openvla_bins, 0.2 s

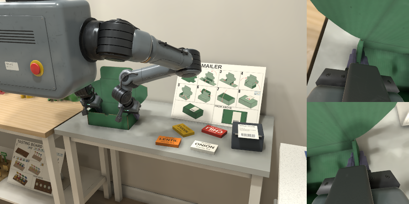R -91 70 1416, 23 50 84, 94 10 -32, 14. L -288 49 1483, 20 54 82, 95 11 -30, 13. Base. Camera 616, -3 -93 -37

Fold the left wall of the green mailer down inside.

128 128 128 128 128 128 35 128 131 130 138 128 124 30 128 128 128
